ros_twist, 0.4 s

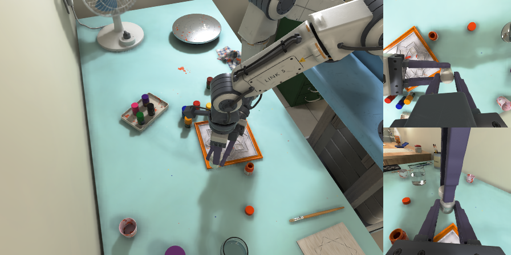R 732 37 79, 65 66 -37, 71 -70 0, 31. L 733 46 120, 0 0 -100, 52 85 0, 32. Camera 928 417 793, -18 -57 -80, -95 30 0

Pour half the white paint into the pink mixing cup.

right_twist: {linear: {x: 0.053, y: 0.030, z: 0.000}, angular: {x: 0.00, y: 0.00, z: -0.02}}
right_gripper: {position: 0.001}
left_twist: {linear: {x: -0.066, y: 0.208, z: 0.013}, angular: {x: -0.01, y: -0.01, z: -0.22}}
left_gripper: {position: 0.000}
